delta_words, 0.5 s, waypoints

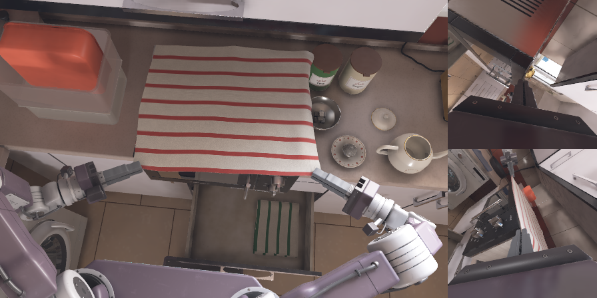R 242 934 248, -81 17 56, 3 -94 33, 2. L -232 933 268, 90 17 39, 3 -94 33, 2. Camera 2122, 0 95 32, 100 0 0

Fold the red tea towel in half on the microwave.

R left 17 up 73 near 37 tipnear 17 tipleft 3 close 2 L left 15 up 73 near 15 tipnear 17 close 2
